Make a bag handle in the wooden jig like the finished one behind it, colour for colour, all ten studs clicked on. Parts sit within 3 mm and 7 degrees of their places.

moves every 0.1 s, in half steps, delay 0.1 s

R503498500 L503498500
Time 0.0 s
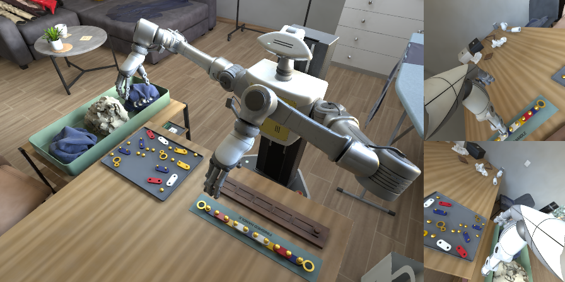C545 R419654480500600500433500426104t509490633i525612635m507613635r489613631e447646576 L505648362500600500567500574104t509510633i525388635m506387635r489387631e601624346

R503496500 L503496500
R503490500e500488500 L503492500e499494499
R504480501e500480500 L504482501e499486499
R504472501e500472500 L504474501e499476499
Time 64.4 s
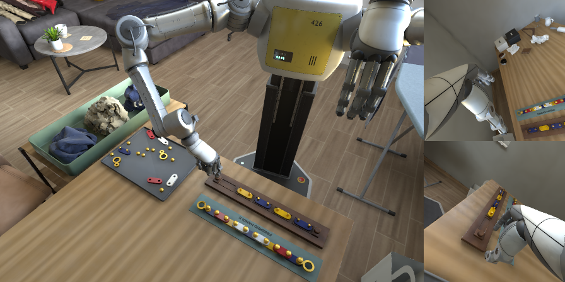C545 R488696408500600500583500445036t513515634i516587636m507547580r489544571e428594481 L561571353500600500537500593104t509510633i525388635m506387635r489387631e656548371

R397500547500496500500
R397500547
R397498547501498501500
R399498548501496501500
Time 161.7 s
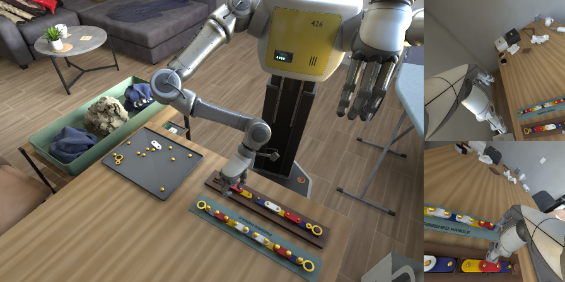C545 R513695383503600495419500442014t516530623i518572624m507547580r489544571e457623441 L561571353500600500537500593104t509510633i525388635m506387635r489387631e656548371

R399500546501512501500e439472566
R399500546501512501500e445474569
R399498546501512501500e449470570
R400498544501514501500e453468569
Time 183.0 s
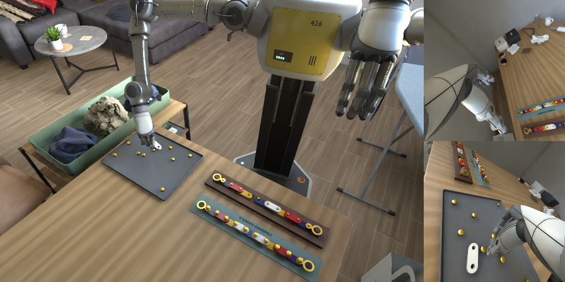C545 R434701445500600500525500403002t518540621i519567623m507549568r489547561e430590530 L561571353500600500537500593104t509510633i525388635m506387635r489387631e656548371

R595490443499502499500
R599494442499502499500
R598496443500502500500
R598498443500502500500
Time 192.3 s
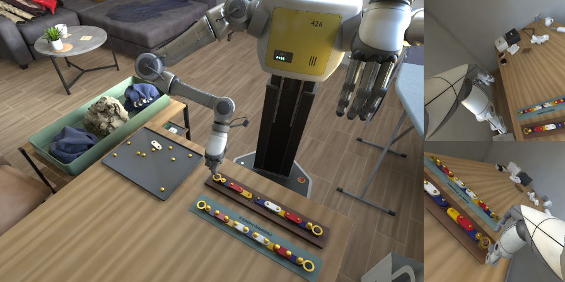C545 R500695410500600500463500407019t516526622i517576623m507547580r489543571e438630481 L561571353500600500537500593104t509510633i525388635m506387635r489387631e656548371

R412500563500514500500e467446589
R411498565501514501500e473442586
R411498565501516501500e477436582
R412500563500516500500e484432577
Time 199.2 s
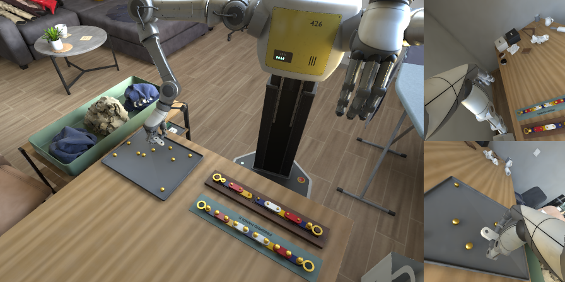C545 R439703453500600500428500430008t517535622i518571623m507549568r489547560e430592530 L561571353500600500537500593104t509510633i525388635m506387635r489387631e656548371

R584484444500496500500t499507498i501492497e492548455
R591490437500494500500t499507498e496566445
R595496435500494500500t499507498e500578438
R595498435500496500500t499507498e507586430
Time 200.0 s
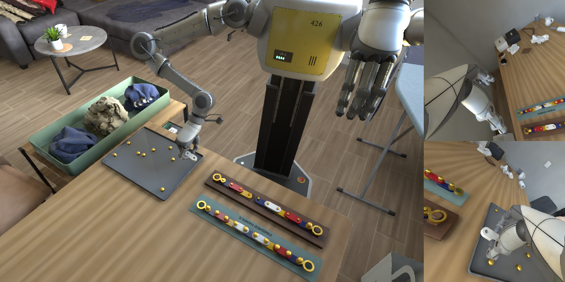C545 R477700427500600500433500426008t517535622i518571623m507549568r489547560e431620506 L561571353500600500537500593104t509510633i525388635m506387635r489387631e656548371

R595498435499496501500t499507498e544572402
R595498435500494500500t499507498e551566403
R595498435500494500500t499507498e557558403
R595498435500496500500t499507498e562552402
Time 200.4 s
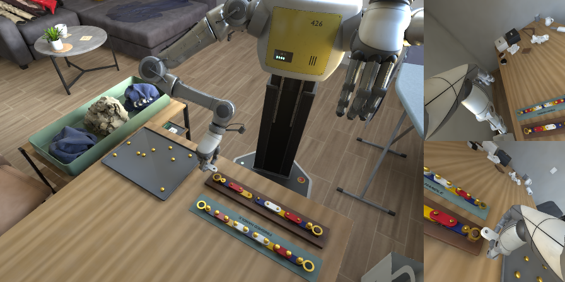C545 R497700412500600500436500423008t517535622i518571623m507549568r489547560e440635486 L561571353500600500537500593104t509510633i525388635m506387635r489387631e656548371

R596498436499496499500t499507498e568544405
R596498436499494499500t499507498e571536408
R591498439t499507498e571528416
R584500441499496501500t499507498e569522425
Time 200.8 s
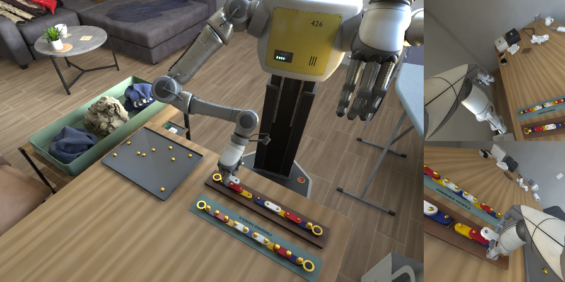C545 R517700398500600500438500421008t517535622i518571623m507549568r489547560e454645465 L561571353500600500537500593104t509510633i525388635m506387635r489387631e656548371

R573502450500494500500t499507498e562516438
R562504459499494499500t499507498e552510452
R548504468499496499500t499507498e541506464
R533508479499496499500t499507498e530504476
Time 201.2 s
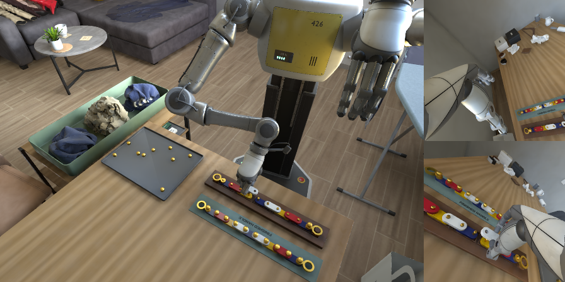C545 R532701388500600500441500419008t517535622i518571623m507549568r489547560e468649452 L561571352500600500537500593104t509510633i525388635m506387635r489387631e656548371

R519508488t499507498
Rt499507498
Rt499507498
Rt499507498
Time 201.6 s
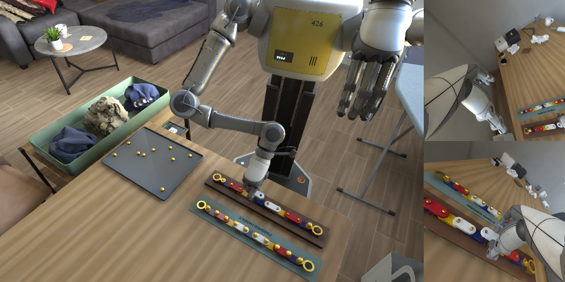C545 R535703385500600500442500418008t517535622i518571623m507549568r489547560e472650448 L561571352500600500537500593104t509510633i525388635m506387635r489387631e656548371

Rt499507498
Rt499507498
Rt499507498
R497498503t499507498
Rt499507498
Rt499507498
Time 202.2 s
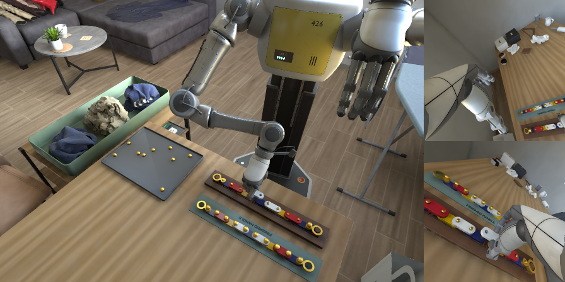C545 R535703385500600500442500418008t517535622i518571623m507549568r489547560e472650449 L561571352500600500537500593104t509510633i525388635m506387635r489387631e656548371

Rt499507498
Rt499507498
R499500501t499507498
R496504504t499507498
R492508506t499507498
R493512505t499507498
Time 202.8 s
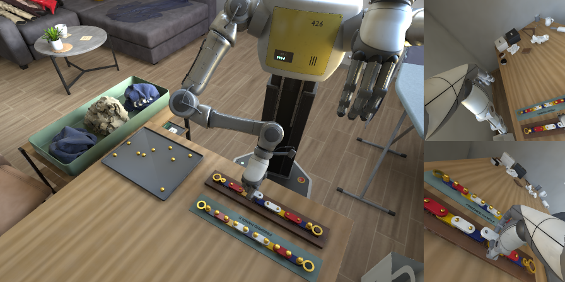C545 R534703386500600500442500418008t517535622i518571623m507549568r489547560e471650449 L561571352500600500537500593104t509510633i525388635m506387635r489387631e656548371

R497512503t499507498
R500510503t499507498
R501508501t499507498
R501510501t499507498
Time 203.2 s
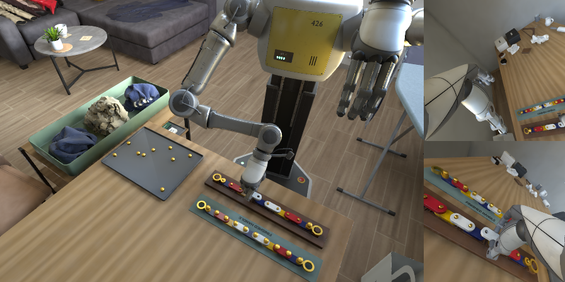C545 R534706386500600500442500418008t517535622i518571623m507549568r489547560e471650450 L561571353500600500537500593104t509510633i525388635m506387635r489387631e656548371

R500512503t499507498
R500514503t499507498
R500512503t499507498
R500508503t499507498
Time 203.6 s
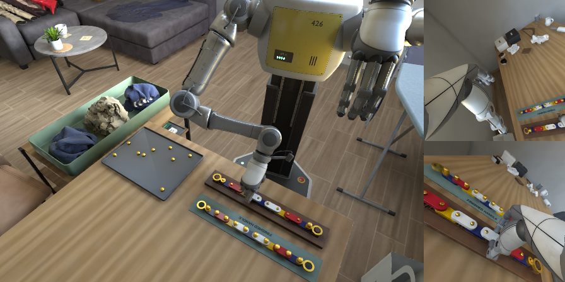C545 R534709386500600500442500418008t517535622i518570623m507549568r489547560e472652451 L561571352500600500537500593104t509510633i525388635m506387635r489387631e656548371

R499502501t499507498
Rt499507498
Rt499507498
Rt499505498i501494498
Rt499502499i500498499
Rt500499500i500501500
hold
Rt500499500i500501500
Rt500499500i500501500
Rt500497500i500503500
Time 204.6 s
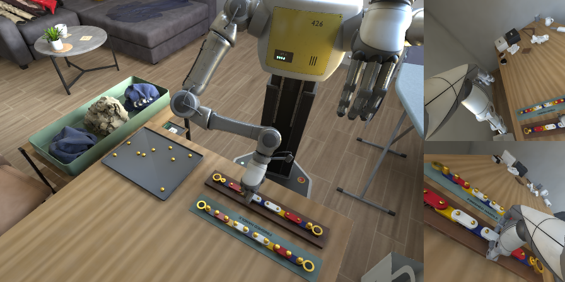C545 R534710386500600500442500418011t517533622i518572623m507549568r489547560e472652451 L561571353500600500537500593104t509510633i525388635m506387635r489387631e656548371

Rt499492500i499506500m500499504r500499503
Rt499493500i499504500m500498507r500499506
Rm500498508r500499506
R500496503i500499500m500499508r500499506
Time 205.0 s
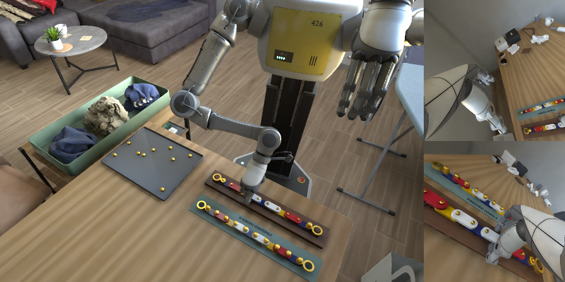C545 R534710386500600500442500418020t516526622i517577623m507547573r489545564e472652451 L561571352500600500537500593104t509510633i525388635m506387635r489387631e656548371

Rr500499505
R499494501m500500504r500498504
R499488501r500499503e495490490
R500478503500498500500
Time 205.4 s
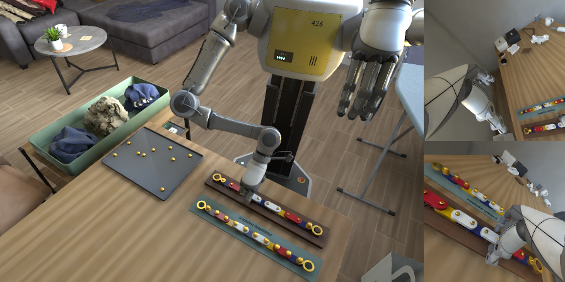C545 R534709386500600500442500418020t516526622i517576623m507547579r489544570e472652452 L561571353500600500537500593104t509510633i525388635m506387635r489387631e656548371

R500464503500492500500
R495452506500484500500
R476452524500478500500
R455458543500472500500e424452533
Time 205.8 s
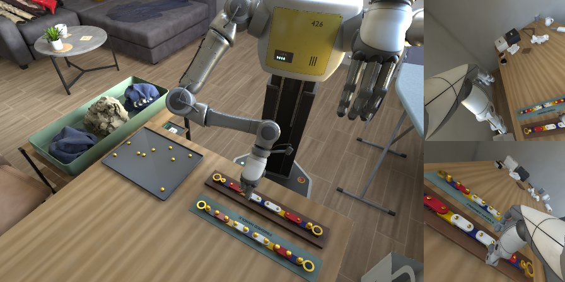C545 R533701387500600500449500414020t516526622i517576623m507547580r489544571e468648450 L561571352500600500537500593104t509510633i525388635m506387635r489387631e656548371

R436472558500468500500e409444555
R425482567500468500500e406440576
R420490573500468500500e406436593
R418494574500468500500e414430603
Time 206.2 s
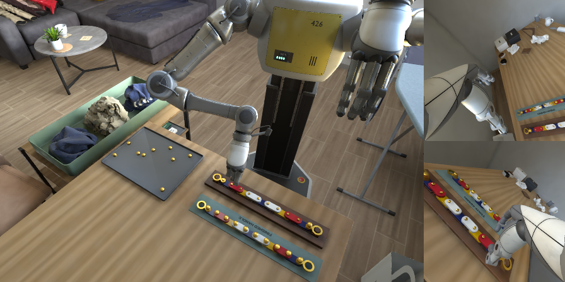C545 R519696399500600499470499405020t516525622i517576623m507547580r489544571e451637461 L561571353500600500537500593104t509510633i525388635m506387635r489387631e656548371

R417498576501468499500e423424611
R417500576501468499500e433416612
R417500576501468499500e444408611
R416500574500470500500e458406608
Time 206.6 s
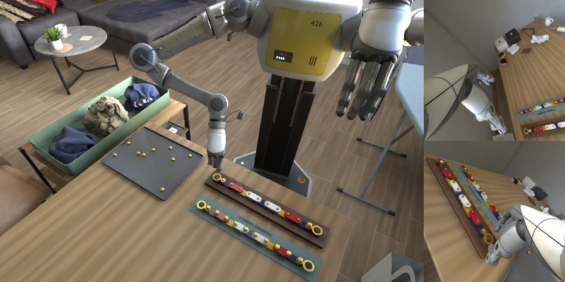C545 R501695415500600499494499400020t516525622i517576623m507547580r489544571e434622485 L561571353500600500537500593104t509510633i525388635m506387635r489387631e656548371

R417502573500470500500
R420506573501468499500
R424508568501468499500
R430514561500468500500
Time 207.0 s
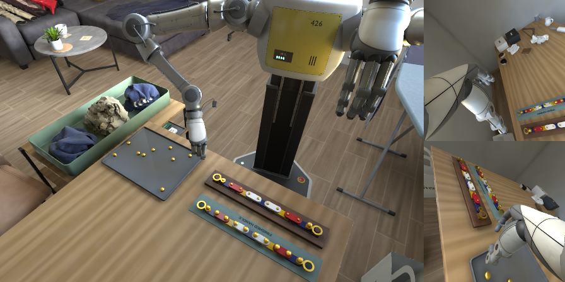C545 R484696430500600499517499401020t516525622i517576623m507547580r489544571e427603507 L561571353500600500537500593104t509510633i525388635m506387635r489387631e656548371

R444522549500468500500
R458528537501470499500
R476530524501476499500
R488528513500482500500
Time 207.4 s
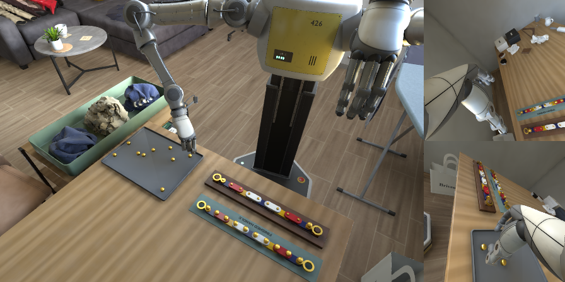C545 R473701440500600499539499408020t516525622i517576623m507547580r489544571e428594518 L561571353500600500537500593104t509510633i525388635m506387635r489387631e656548371

R497516506500490500500
hold
hold
hold
hold
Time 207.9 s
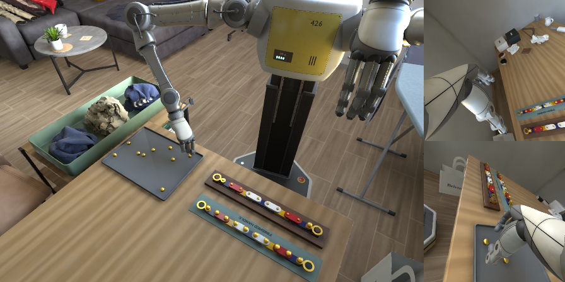C545 R472704441500600499544499410020t516525622i517576623m507547580r489544571e428596519 L561571353500600500537500593104t509510633i525388635m506387635r489387631e656548371

R503498500
R504498498
hold
hold
hold
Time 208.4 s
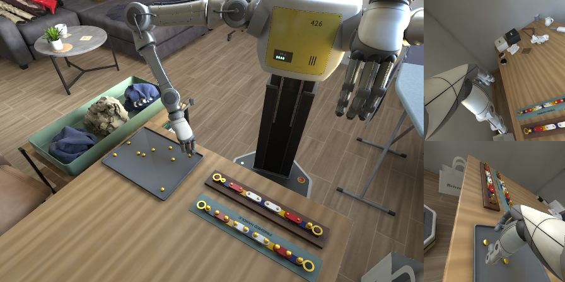C545 R472704440500600499544499410020t516525622i517576623m507547580r489544571e428596519 L561571353500600500537500593104t509510633i525388635m506387635r489387631e656548371

R503518503t500503500i500497500
R503534506t500502500i500498500
R504538504t500505499i500495499m500500498r500500498
R501532501t500502500i500498500m500501500r500499500
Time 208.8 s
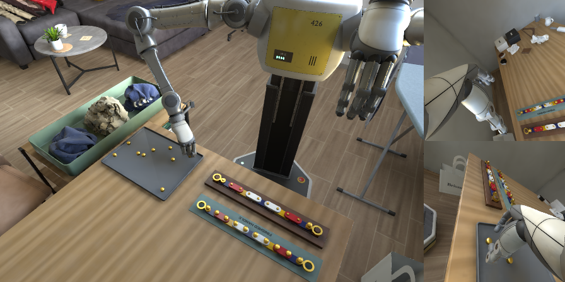C545 R472709441501600500544499410017t516527622i517574623m507547580r489544571e428600519 L561571353500600500537500593104t509510633i525388635m506387635r489387631e656548371

R501524501t500502500r501500500
R501516501t500504499i500496499m500500499r500500499
R501510501t500500501i500500501m500500501r500500501
R501506501t500499500
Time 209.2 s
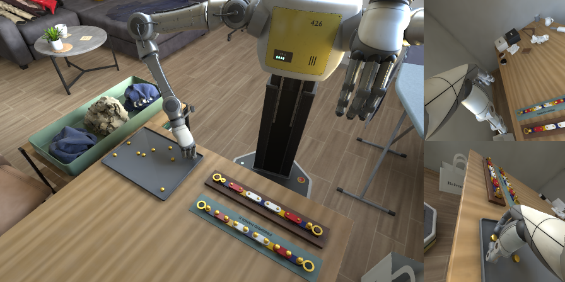C545 R472714441501600500544499410012t517531622i518571623m507547579r489543570e429605519 L561571353500600500537500593104t509510633i525388635m506387635r489387631e656548371

Ri500502501r500500501
hold
Ri500503501
Ri499503501
Rt500501500i499500501
Rt501504501i500497501
hold
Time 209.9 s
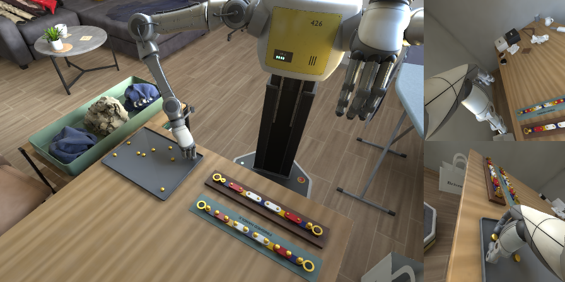C545 R472714441501600499544499410013t516529622i518571623m507547580r489543571e429606519 L561571353500600500537500593104t509510633i525388635m506387635r489387631e656548371

R503502503t501504501i501496501
Rt501505500i501495500
Rt501506500
Rt501506500i500495500
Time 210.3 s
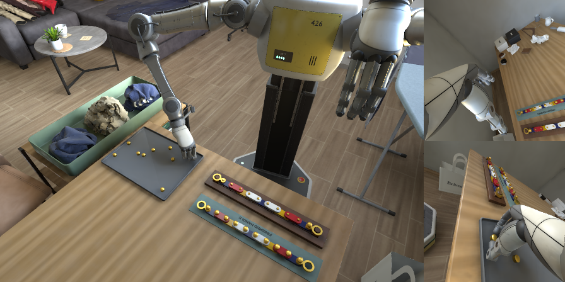C545 R472714440501600499544499410006t517535623i518568624m507547580r489543571e429606519 L561571353500600500537500593104t509510633i525388635m506387635r489387631e656548371

Rt501506500i500495500
Rt500502499i500499499
Rt500504498i501496498m500500498r500500499
Rt500506497i501493497m500500496r500500497
